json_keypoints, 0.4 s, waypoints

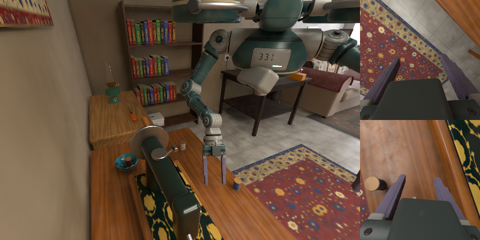R 377 -114 62, 49 22 -85, 41 -91 0, 56. L 397 295 207, 0 0 -100, 0 -100 0, 80. Camera 849 -85 577, -82 -30 -48, -34 94 0
{"right": {"points": [318.5, -140.3, 163.4, 361.6, -79.7, 61.8, 392.5, -149.2, 61.9]}, "left": {"points": [397.0, 295.3, 327.2, 397.0, 245.3, 207.2, 397.0, 345.3, 207.2]}}

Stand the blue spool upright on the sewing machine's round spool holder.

{"right": {"points": [306.1, -128.8, 169.3, 348.3, -65.5, 67.9, 381.3, -140.1, 67.9]}, "left": {"points": [396.8, 295.5, 328.3, 396.8, 245.5, 208.3, 396.8, 345.5, 208.3]}}
